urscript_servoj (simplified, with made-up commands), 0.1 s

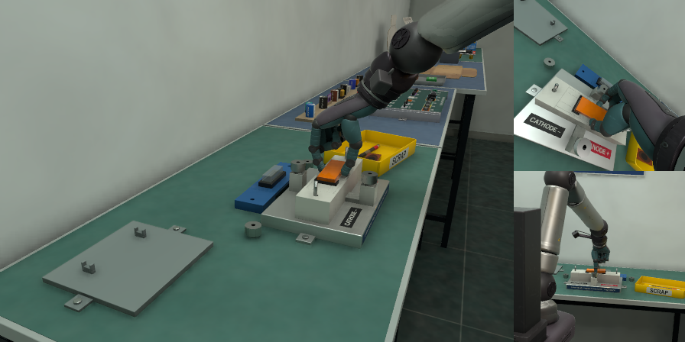R joints 7 21 -2 102 31 25 -44, 585 -33 78, 0 0 -100, 98 18 0, 17, tips 16 23 124, 15 65 125, 6 45 62, -10 43 56, -22 42 51. Torso joints 556. Camera 269 613 346, 56 -75 -36, -80 -60 0
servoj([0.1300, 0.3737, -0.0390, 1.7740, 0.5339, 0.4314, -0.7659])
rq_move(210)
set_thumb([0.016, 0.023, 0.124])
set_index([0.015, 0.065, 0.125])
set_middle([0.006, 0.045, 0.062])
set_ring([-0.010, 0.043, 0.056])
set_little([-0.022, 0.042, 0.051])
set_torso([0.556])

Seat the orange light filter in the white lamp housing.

servoj([0.1353, 0.3669, -0.0334, 1.7935, 0.5402, 0.4204, -0.7745])
rq_move(251)
set_thumb([0.016, 0.035, 0.122])
set_index([0.017, 0.056, 0.123])
set_middle([0.006, 0.045, 0.063])
set_ring([-0.010, 0.044, 0.056])
set_little([-0.021, 0.041, 0.051])
